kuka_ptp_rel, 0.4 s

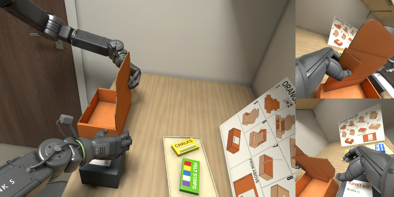R joints 0 61 -44 123 -26 -21 145, 425 -142 993, 28 84 -46, 95 -32 0, 45, tips 13 11 105, 18 68 105, 3 68 105, -10 69 102, -23 71 92. L joints 27 41 -43 82 122 -45 -9, 502 103 994, -32 -87 -38, -94 35 0, 3, tips 12 -23 104, 17 -38 104, 3 -39 104, -10 -41 101, -22 -43 91. Torso joints 864. Base. Camera 394 -565 1442, 21 77 -60, 97 -21 7

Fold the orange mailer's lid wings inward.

R: PTP_REL {A1 0.39, A2 -2.67, A3 1.66, A4 -2.90, A5 -0.09, A6 2.68, A7 0.35}
L: PTP_REL {A1 -0.07, A2 0.07, A3 0.01, A4 0.16, A5 -0.02, A6 0.08, A7 0.04}
L: GRIP(0.6)
